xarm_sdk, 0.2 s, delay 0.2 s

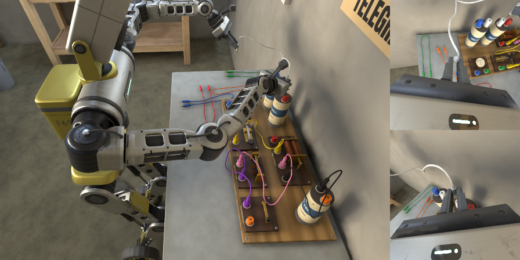R 662 183 241, 72 59 -37, 64 -77 0, 11. L 506 441 249, 66 -25 -71, -36 -93 0, 10. Base. Camera 291 -582 845, 1 66 -75, 100 -4 -2
right.set_servo_cartesian([661.5, 182.7, 240.7, 179.6, -68.0, 39.9])
right.set_gripper_position(82)
left.set_servo_cartesian([506.2, 441.2, 249.3, -179.9, -44.6, -21.0])
left.set_gripper_position(79)
base.move(0.0, 0.0, 0.0)

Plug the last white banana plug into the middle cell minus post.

right.set_servo_cartesian([662.8, 181.8, 235.9, 181.0, -70.4, 38.5])
right.set_gripper_position(1)
left.set_servo_cartesian([506.1, 441.2, 249.4, -179.8, -44.6, -21.0])
left.set_gripper_position(0)
